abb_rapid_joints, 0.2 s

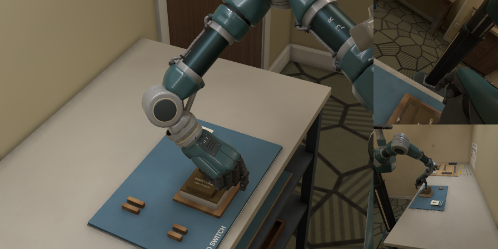R joints -62 142 37 104 136 -81 -127, 384 -204 69, -3 -16 -99, -98 21 0, 44, tips 15 6 124, 15 87 126, 7 43 74, -10 40 66, -22 39 59. Torso joints 681. Camera 161 612 920, 26 -72 -64, -95 -30 -6
MoveAbsJ [-61.7,142.3,37.0,103.8,135.6,-80.9,-126.7], vmax, fine, tool0;
g_MoveTo 44.5;
Set_thumb [15.0,5.9,124.3];
Set_index [15.2,87.4,125.6];
Set_middle [6.5,43.4,74.1];
Set_ring [-9.7,40.4,66.1];
Set_little [-21.5,38.9,59.4];
Set_torso [681.3];

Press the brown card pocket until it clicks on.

MoveAbsJ [-62.6,142.5,36.9,103.4,135.2,-80.3,-126.9], vmax, fine, tool0;
Set_thumb [14.8,5.5,124.3];
Set_middle [6.5,44.0,73.6];
Set_ring [-9.7,40.4,66.3];
Set_little [-21.3,38.9,59.5];
